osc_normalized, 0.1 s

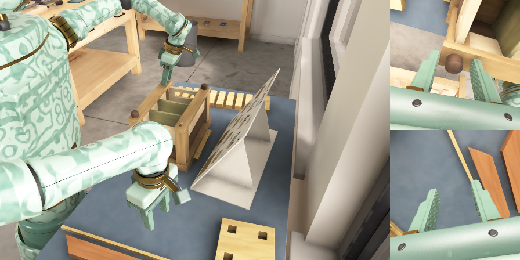R 481 -270 155, -1 -1 -100, -45 -89 1, 44. L 413 330 188, -26 5 -97, -18 -98 0, 44. Base. Camera 591 -650 682, -5 80 -60, 100 7 0

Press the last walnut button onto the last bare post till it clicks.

[0.000, 0.000, 0.000, 0.000, 0.000, 0.000, 0.19, 0.000, 0.000, 0.000, 0.000, 0.000, 0.000, 0.21, 0.000, 0.000, 0.000]
